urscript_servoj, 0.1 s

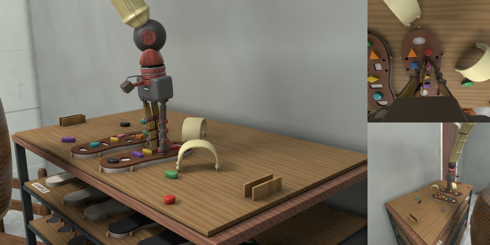R joints 42 20 49 80 5 28 -40, 457 -365 56, 7 0 -100, -12 -99 -1, 19. Torso joints 347. Base. Camera -279 -1153 369, 71 67 -24, 68 -73 -3
servoj([0.7308, 0.3474, 0.8608, 1.4013, 0.0951, 0.4809, -0.6901])
rq_move(219)
set_torso([0.347])
set_base([0.000, 0.000, 0.0000])

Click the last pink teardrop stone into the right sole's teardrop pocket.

servoj([0.7308, 0.3470, 0.8678, 1.4044, 0.0944, 0.4621, -0.6899])
rq_move(236)
set_base([0.000, 0.000, 0.0001])
